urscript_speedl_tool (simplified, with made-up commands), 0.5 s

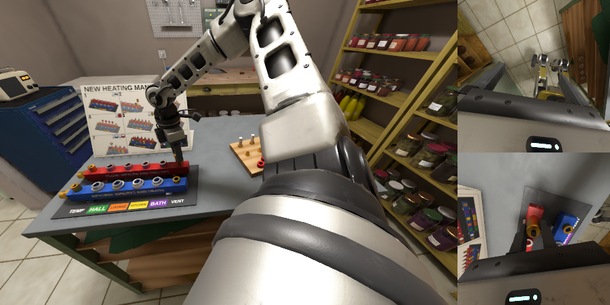R -178 339 412, 0 100 0, 56 0 -83, 27. L -359 109 -194, 0 100 0, 47 0 88, 110. Base. Head -62 38. Camera 427, 0 62 78, 100 0 0

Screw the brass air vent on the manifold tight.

right: speedl(in_tool([0.001, 0.002, 0.000, 0.00, 0.00, -0.87]), a=5)
right: rq_move(165)
left: speedl(in_tool([0.000, 0.000, 0.000, 0.00, 0.00, 0.00]), a=5)
left: rq_move(0)
set_base([0.000, 0.000, 0.000])
set_head([0.00, 0.00])
